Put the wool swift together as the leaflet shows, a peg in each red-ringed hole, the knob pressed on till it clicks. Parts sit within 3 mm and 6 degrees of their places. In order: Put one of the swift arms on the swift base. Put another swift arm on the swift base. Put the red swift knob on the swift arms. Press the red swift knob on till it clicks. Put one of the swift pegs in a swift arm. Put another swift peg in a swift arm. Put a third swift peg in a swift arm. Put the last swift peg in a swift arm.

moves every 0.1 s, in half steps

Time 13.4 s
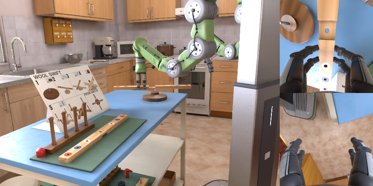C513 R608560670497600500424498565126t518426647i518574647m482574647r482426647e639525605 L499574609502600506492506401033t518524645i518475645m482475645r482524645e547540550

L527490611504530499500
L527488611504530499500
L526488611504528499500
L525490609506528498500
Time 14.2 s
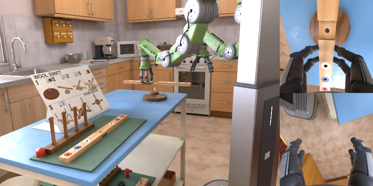C513 R608560670497600499424498565126t518426647i518574647m482574647r482426647e639525604 L508575648505600507460509409033t518524645i518475645m482475645r482524645e541530577

L502516499
L501504498502502499500
hold
hold
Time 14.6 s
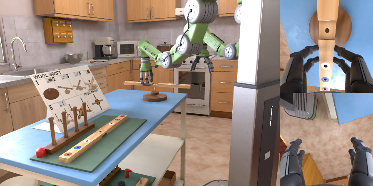C513 R608560670497600499424498565126t518426647i518574647m482574647r482426647e639525604 L508577648505600508459510409033t518524645i518475645m482475645r482524645e541531576

L499496498
hold
hold
L497500497
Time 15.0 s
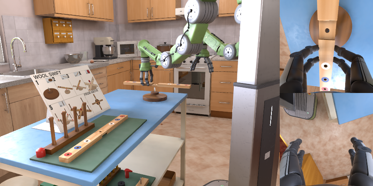C513 R608560670497600499424498565126t518426647i518574647m482574647r482426647e639525604 L508577648505600509459510409033t518524645i518475645m482475645r482524645e541531576

L495500495498498499500
L493502496
L495504497498500499500
L499506498
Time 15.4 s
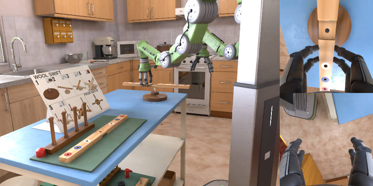C513 R608560670497600499424498565126t518426647i518574647m482574647r482426647e639525604 L506578648505600507459508409033t518524645i518475645m482475645r482524645e540531577

L501506498
L501508498
L501508498
L501508498
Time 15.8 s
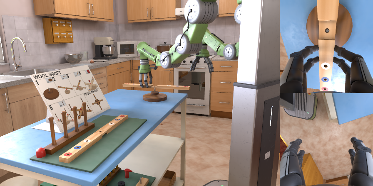C513 R608560670497600499424498565126t518426647i518574647m482574647r482426647e639525604 L507581648505600507459508409033t518524645i518475645m482475645r482524645e540531577

L499508498
L499508498
L501508498
L501508498
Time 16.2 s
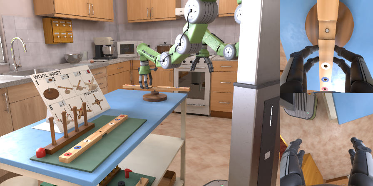C513 R608560670497600499424498565126t518426647i518574647m482574647r482426647e639525604 L506583648505600507459508409033t518524645i518475645m482475645r482524645e540532576

L501506498
L501506498
L501508498
L501508498
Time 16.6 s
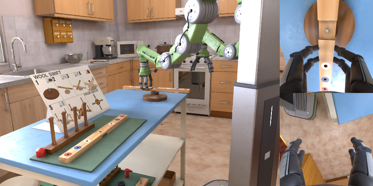C513 R608560670497600499424498565126t518426647i518574647m482574647r482426647e639525604 L506585648505600507459508409033t518524645i518475645m482475645r482524645e541532576

L501508498
L501508498
L499506498
L499504498
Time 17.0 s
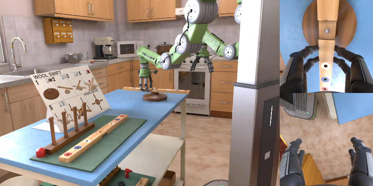C513 R608560670497600499424498565126t518426647i518574647m482574647r482426647e639525604 L506587648505600507459508409033t518524645i518475645m482475645r482524645e541533576

L501502498
hold
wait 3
L499498496
hold
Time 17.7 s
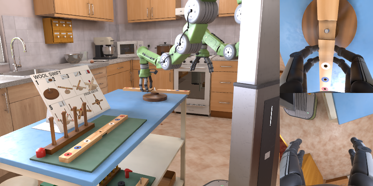C513 R608560670497600499424498565126t518426647i518574647m482574647r482426647e639525604 L506588648505600507459508409033t518524645i518475645m482475645r482524645e541533576

hold
hold
Lt500482494i500527490m500527490r500474491
Lt500501500i500501500m500501500r500499500
Li500499500m500499500r500501500
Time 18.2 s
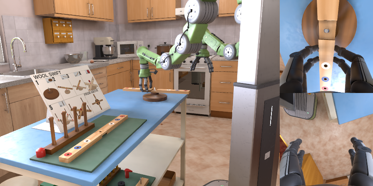C513 R608560670497600499424498565126t518426647i518574647m482574647r482426647e639525604 L506588648505600507459508409036t518526646i518474646m482474646r482526646e541533576

L501500496t500501500i500499500m500499500r500501500
Lt500501500i500499500m500499500r500501500
L501500498t500502500i500499500m500499500r500502500
Lt500508500i500493500m500493500r500508500
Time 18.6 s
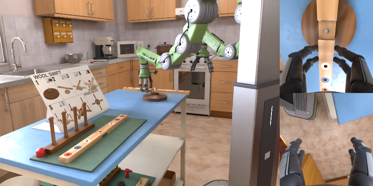C513 R608560670497600499424498565126t518426647i518574647m482574647r482426647e639525604 L506588647505600507459508409040t518528646i518472646m482472646r482528646e541533576

Li500492500m500491500
Li500494500m500494500
Lt500502501r500503501
L501490498
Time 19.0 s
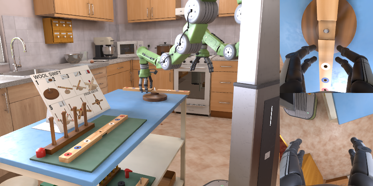C513 R608560670497600499424498565126t518426647i518574647m482574647r482426647e639525604 L506588647506600507459508409053t518535646i518465646m482465646r482535646e541533576

L501478498i500500501
L498456492502502501500
L495432483503504505500
L491432459505510509500
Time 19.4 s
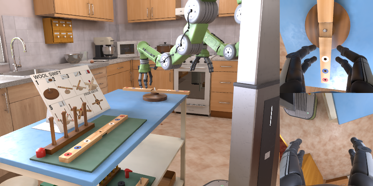C513 R608560670497600499424498565126t518426647i518574647m482574647r482426647e639525604 L506577645503600509457509410054t518535647i518465647m482465646r482535647e541533575

L483458428509518516500
L477484407512524522500
L476492401511526524500
L473492400509526525500
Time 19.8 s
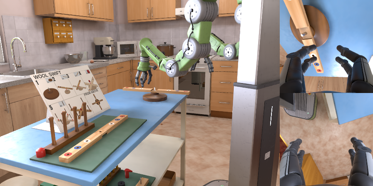C513 R608560669497600499424498565126t518426647i518574647m482574647r482426647e639525604 L501573627490598518441509420054t518535647i518465647m482465646r482535647e546541559

L473494398507526525500
L472494396502528524500
L472494394500528523500
L471494392495528522500
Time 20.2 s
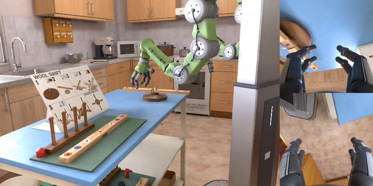C513 R608560670497600499424498565126t518426647i518574647m482574647r482426647e639525605 L494571605478594524425500434054t518535647i518465647m482465646r482535647e554547542

L471492392491526521500
L470492394488526518500
L470492394484526517500
L470492394481526515500
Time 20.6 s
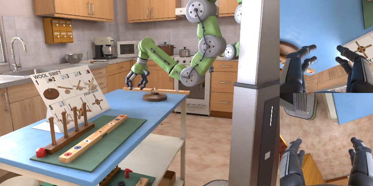C513 R608560670497600499424498565126t518426647i518574647m482574647r482426647e639525605 L488569583470593522415484450054t518535647i518465647m482465646r482535647e561548532

L472494394478526512500
L471492392478526512500
L471492392478526512500
L471492392478526510500
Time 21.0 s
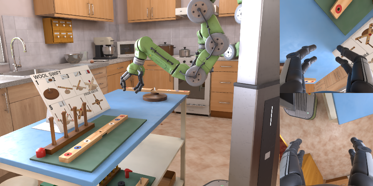C513 R608560670497600499424498565126t518426647i518574647m482574647r482426647e639525605 L481568561466593515409471471054t518535647i518465647m482465646r482535647e565547528

L470492394477526506500
L470492394478526504500
L469494392480526501500
L469492392482526496500
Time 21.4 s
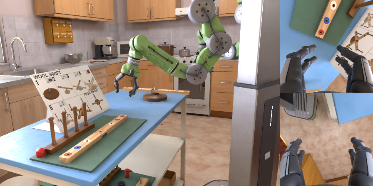C513 R608560670497600499424498565126t518426647i518574647m482574647r482426647e639525605 L475566539467594508406467493054t518535647i518465647m482465646r482535647e564544527

L469490392483528492500
L469490392485528490500
L467490393486528487500
L467490393490530484500
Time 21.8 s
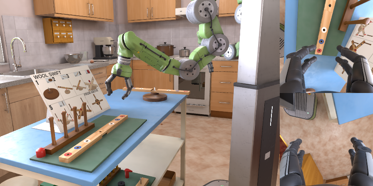C513 R608560670497600499424498565126t518426647i518574647m482574647r482426647e639525605 L468565516477597506404476516054t518535647i518465647m482465646r482535647e553539524

L469490392491530482500
L472490402491526484500
L476492419492522486500
L486494446495516491500
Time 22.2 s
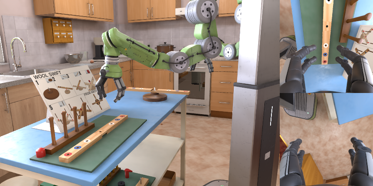C513 R607559669497600499424498565126t518426647i518574647m482574647r482426647e639525605 L462563497490599505407489535054t518535647i518465647m482465646r482535647e539529517

L496496476
L503496495
hold
hold
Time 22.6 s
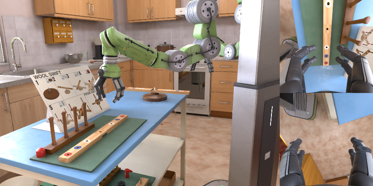C513 R608560670497600499424498565126t518426647i518574647m482574647r482426647e639525605 L462563496490599504407489536054t518535647i518465647m482465646r482535647e537527516

hold
hold
L500500500
hold
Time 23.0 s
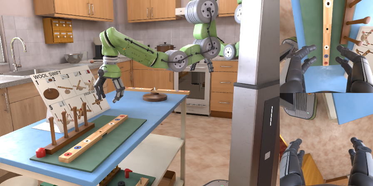C513 R607560669497600499424498565126t518426647i518574647m482574647r482426647e639525605 L462563496490599504407489536054t518535647i518465647m482465646r482535647e537527516

L502498501
hold
hold
L500518500
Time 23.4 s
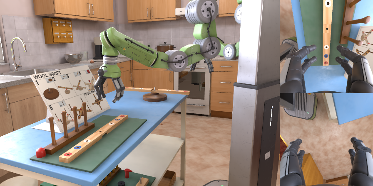C513 R607560670497600499424498565126t518426647i518574647m482574647r482426647e639525605 L462563496490599504407489536054t518535647i518465647m482465646r482535647e537527516

L498540501
L496562501
L494572502
L494578502498500501500
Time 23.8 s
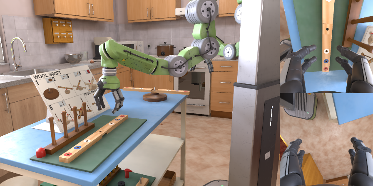C513 R607560670497600499424498565126t518426647i518574647m482574647r482426647e639525605 L461577497491599504407490536054t518535647i518465647m482465646r482535647e537533516

L494576502
L494574502
L494568502
L496552501
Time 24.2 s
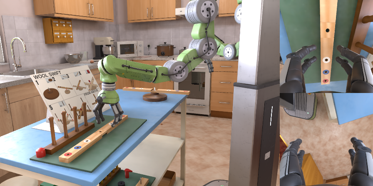C513 R607560669497600499424498565126t518426647i518574647m482574647r482426647e639525605 L459593497491600504407490536054t518535647i518465647m482465646r482535647e538539517

L500536500
L500524500
L500518500
hold
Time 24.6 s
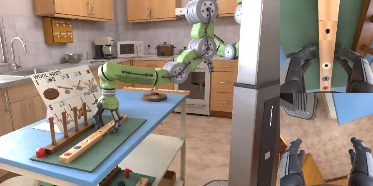C513 R607560669497600499424498565126t518426647i518574647m482574647r482426647e639525605 L458598497490599503407490536054t518535647i518465647m482465646r482535647e538541517

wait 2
Lt500497500i500503500m500502501r500497500
Lt500491500i500508500m500508501r500491500
Lt500487500i500512500m500512501r500488500
Li500512500m500512500r500488500
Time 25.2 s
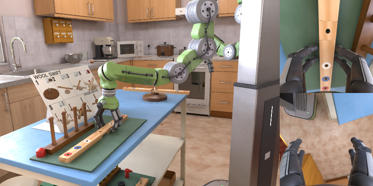C513 R608560670497600499424498565126t518426647i518574647m482574647r482426647e639525605 L458598497490599503407490536040t518528647i518471647m482470647r482529647e538541517

Lt500500499i500505500m500506500r500494500
Lt500492497i500510497m500510497r500491497
Lt500477491i500530488m500530488r500471488
Lt500465484i500545475m500545475r500455475
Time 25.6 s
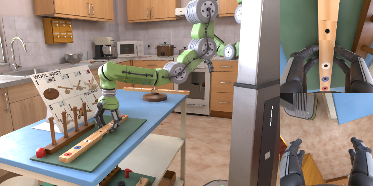C513 R607560670497600499424498565126t518426647i518574647m482574647r482426647e639525605 L458598497490599503407490536034t518525646i518475647m482474646r482524646e538541517

L502498499t500462480i500549469m500549470r500451469
L504488499i500549470r500452471
L506472498t500464481r500453471
L508442500
